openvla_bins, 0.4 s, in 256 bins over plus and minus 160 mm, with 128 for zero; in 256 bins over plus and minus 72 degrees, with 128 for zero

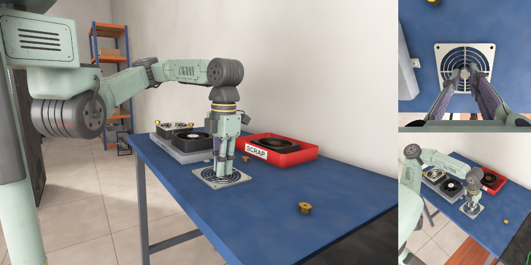R 59 93 589, -2 97 24, 49 21 -85, 20. Base. Camera 255, 1 -97 -24

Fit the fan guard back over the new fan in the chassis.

128 124 127 128 128 128 25 128 128 128
